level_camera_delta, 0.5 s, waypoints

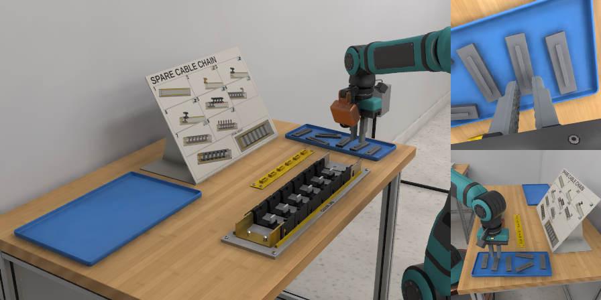R 369 612 1617, 0 100 0, 73 0 -68, 16. Camera 1504, -1 37 93, 100 2 0

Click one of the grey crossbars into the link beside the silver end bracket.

R511505512500501500500
